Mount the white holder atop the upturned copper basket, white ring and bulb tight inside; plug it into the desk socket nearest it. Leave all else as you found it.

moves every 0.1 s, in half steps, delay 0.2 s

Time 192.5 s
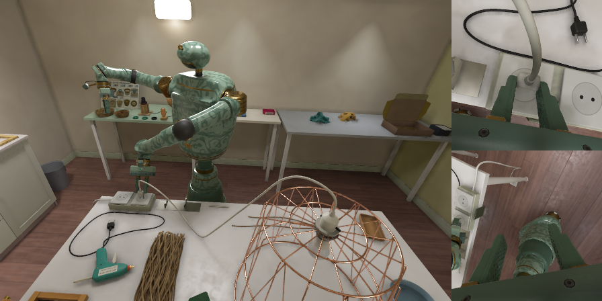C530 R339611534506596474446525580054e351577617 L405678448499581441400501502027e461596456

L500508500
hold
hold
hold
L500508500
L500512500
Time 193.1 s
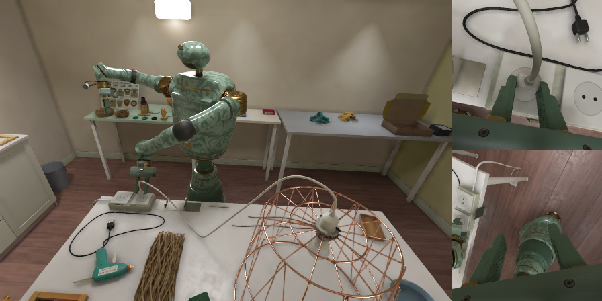C530 R340611534506596474446525580054e351577617 L405679448499580440400501502027e461596457

L500516500
L500518500
L500518500
L500518500
L500520500
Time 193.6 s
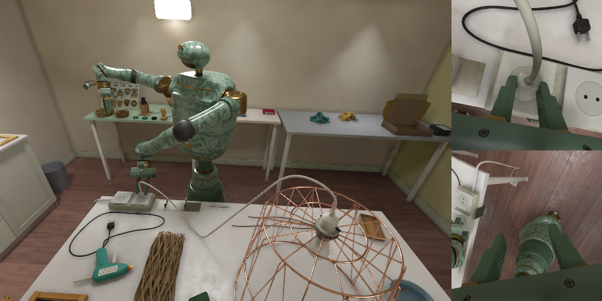C530 R340611534506596474446525580054e351577617 L405681448499580440400501502027e461597457

L500524500
L502526500
L502530500
L502534500
L502536500
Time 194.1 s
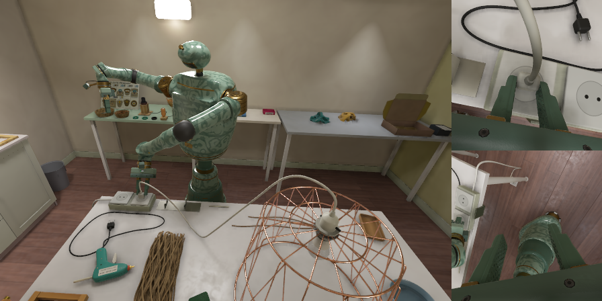C530 R340611535505596473446525580054e351577617 L405681448499579439400501502027e461598458

L496502497500500500500
L498502498502500500500
hold
hold
hold
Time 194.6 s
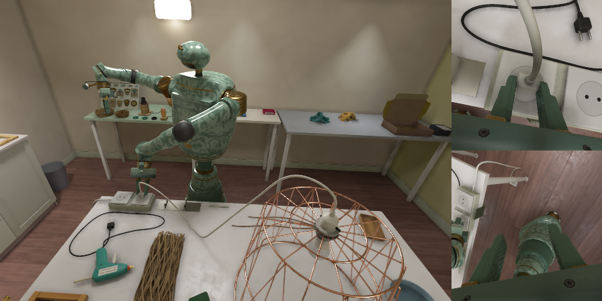C530 R340611534506596474446525580054e351577617 L405681448499580440400501502027e461598457

L498502500500500500500
hold
L500506500502500500500
L500510500
L500514500
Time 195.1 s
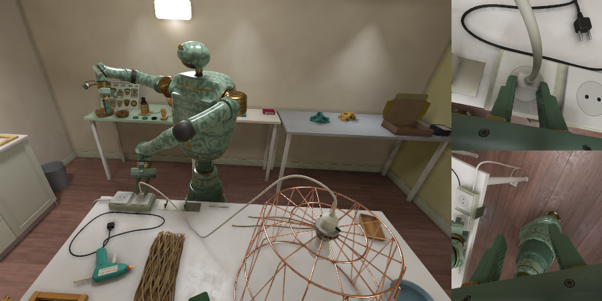C530 R340611534506596474446525580054e351577617 L405681448499580440400501502027e461598457

L500518500
L500522500
L500526500
L500530500
L500534500
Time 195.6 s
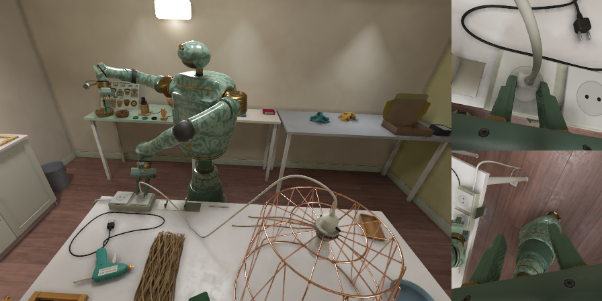C530 R340611535505596473446525580054e351577617 L405681448499580439400501502027e461598458

L500538500
L498502498502500500500
hold
hold
hold
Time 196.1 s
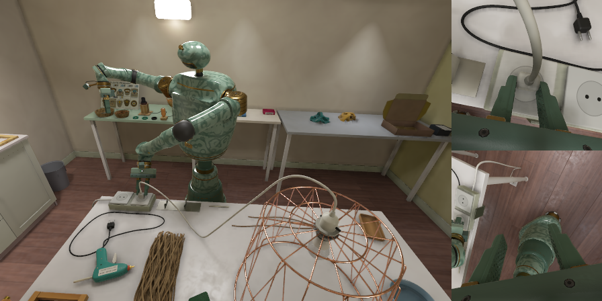C530 R339611534506596474446525580054e351577617 L405681448500580440400501502027e461597457

hold
hold
L500508500502500500500
L500512498
L500516498
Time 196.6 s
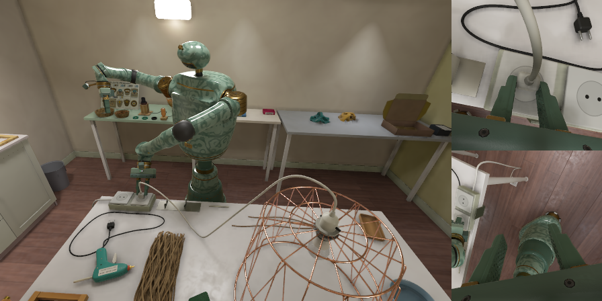C530 R340611534506596474446525580054e351577617 L405681448500580440400501502027e461597457

L501520496
L501522496
L501524496
L501526494
hold
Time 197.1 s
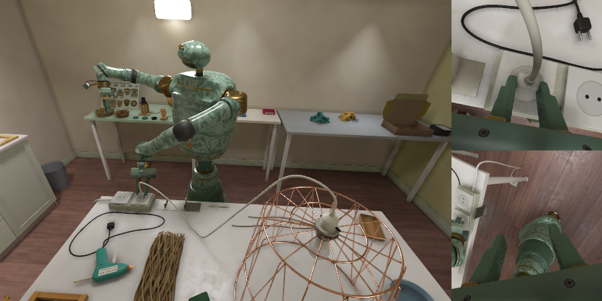C530 R340611535505596473446525580054e351577617 L405681448499580440400501502027e460598458

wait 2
L503530494
L503532494
L505534495
L505536495
L505538495
L505540495
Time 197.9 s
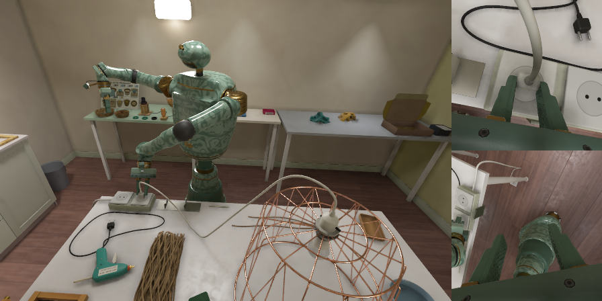C530 R340611535505596473446525580054e351577617 L405681448499579439400501502027e460598458

hold
hold
L505538495
hold
hold
L505538495
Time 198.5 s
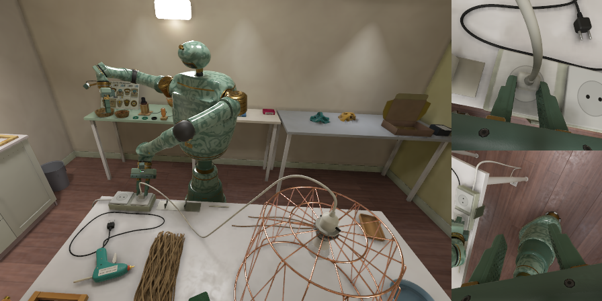C530 R340611535505596473446525580054e351577617 L405682448499579439400500503027e461598458

L505538495
L505540495
L507542495
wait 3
L507540495
L507534497
L507526497
L506516499
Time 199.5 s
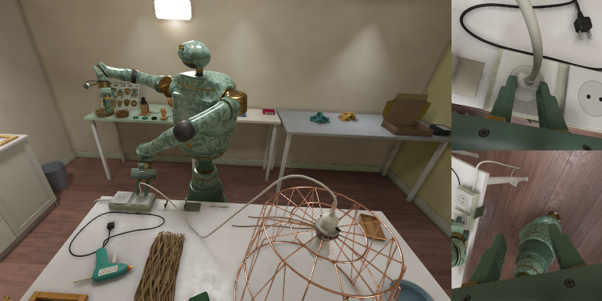C530 R340611535505596473446525580054e351577617 L405682448499579439400501503027e461598458

L506508499
L506500501
L506494501
L506490503
L506488503
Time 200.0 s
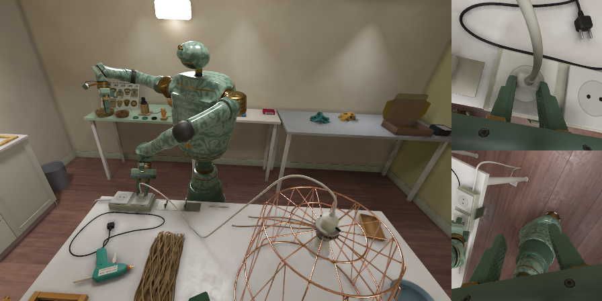C530 R339611534506596474446525580054e351577617 L405682448499581441400500503027e461598457

hold
hold
L506498503
L506508501500498498500
L506516499504500499500
L506524499
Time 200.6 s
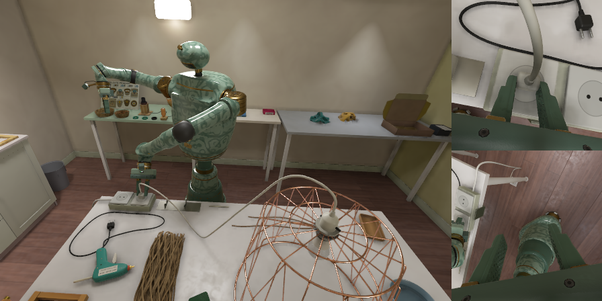C530 R339611534506596474446525580054e351577617 L405682448499581441400500503027e461598457

L507530497507500497500
L507534497
L507538497
hold
L507540497509500497500
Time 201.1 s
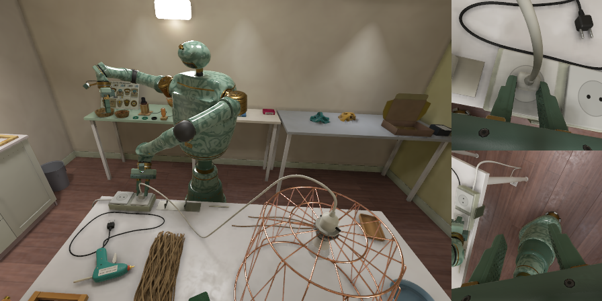C530 R340611535505596473445525580054e351577617 L405682448499581441400500503027e461598457

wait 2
L507532497506500499500
L507524497504500499500
L504516499502500498500
L504508499500500498500
L504502499
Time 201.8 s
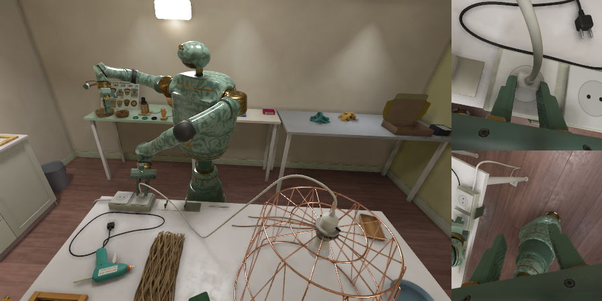C530 R340611535506596474446525580054e351577617 L405682448499581441400501503027e461598457

L502498498498500500500
hold
hold
L502498498498500500518
hold
L502498500
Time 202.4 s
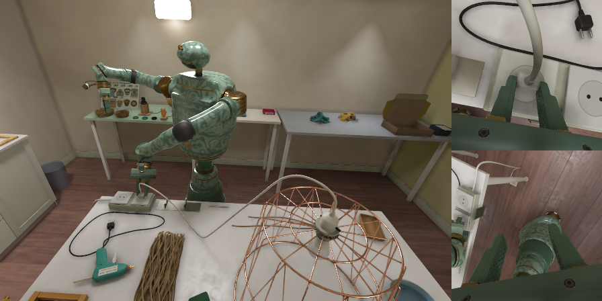C530 R339611534506596474446525580054e351577617 L405682448499581441400501503027e461597457

hold
L500498502
L500486510
L501474520
L501460533e496476499
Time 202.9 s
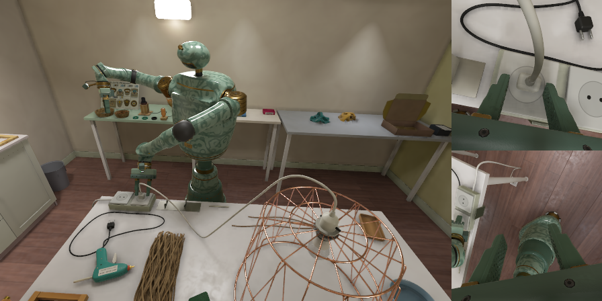C530 R339611534506596474446525580054e351577617 L405682448499580440400501503045e461596457

L502452543
L501448549
L500446553
L500444553
L501448549
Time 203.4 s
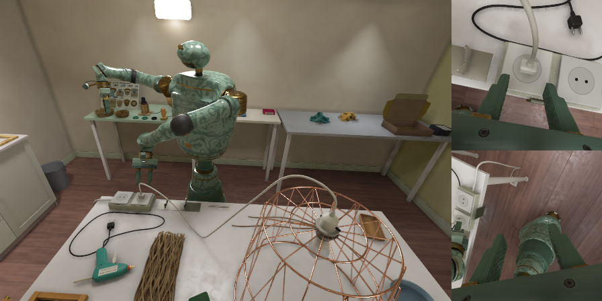C530 R339611534506596474446525580054e351577617 L405670459499580441400501503045e458587458

L500468528
L500490510
hold
hold
hold
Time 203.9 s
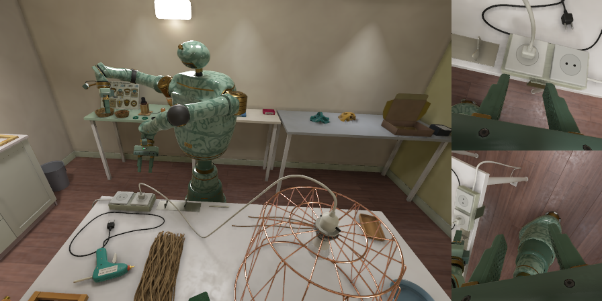C530 R339611534506596474446525580054e351577617 L405661467499580441400501503045e456581461

hold
hold
hold
hold
hold
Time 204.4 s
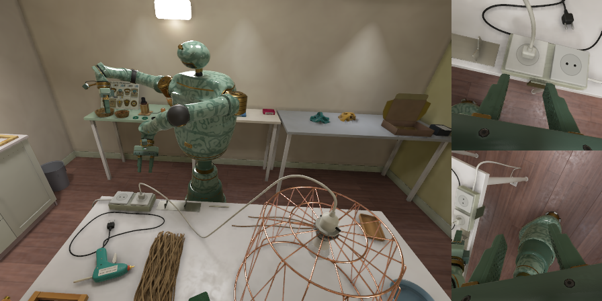C530 R339611534506596474446525580054e351577617 L405661467499580441400501503045e456581461

hold
hold
hold
hold
hold
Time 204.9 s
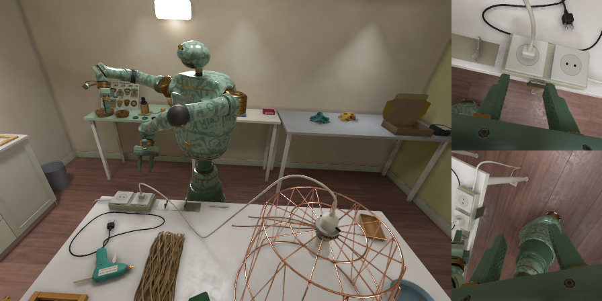C530 R339611534506596474446525580054e351577617 L405661467499580441400501503045e456582461

done
